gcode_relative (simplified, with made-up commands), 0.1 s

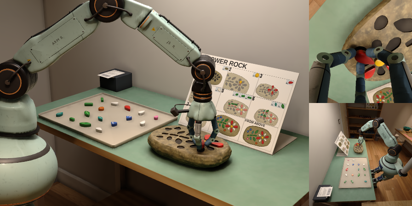R 343 -457 88, 0 0 -100, 93 37 0, 23, tips 0 -18 146, 17 10 147, -17 10 146. Base. Camera -817 -1281 753, 70 62 -35, 66 -75 0

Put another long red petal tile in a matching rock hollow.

G91 G1 X0.2 Y-0.2 Z-3.1 A0.0 B0.0 C0.0 S7.8
